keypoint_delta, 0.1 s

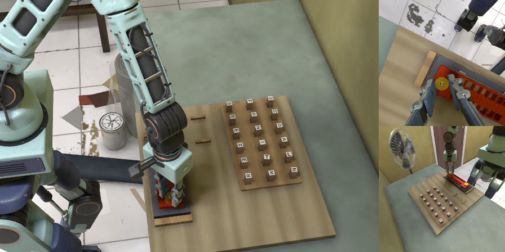R -51 1083 656, 0 100 0, -77 0 64, 27. Base. Camera 1162, 0 78 62, 100 0 0

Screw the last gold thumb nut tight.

R500500500478500516522500484 B500500500
